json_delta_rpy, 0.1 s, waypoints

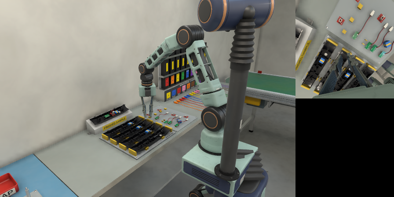R 496 -67 880, 0 1 -100, -66 -75 -1, 20. Base. Camera -306 800 1448, 63 -68 -37, -74 -67 -3

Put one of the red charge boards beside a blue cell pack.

{"arm": {"position": {"x": 16.9, "y": -19.8, "z": 0.1}, "rotation": {"roll": -0.6, "pitch": -0.2, "yaw": -8.9}}, "base": {"forward": -0.4, "left": 0.1, "turn_left": 0.0}}
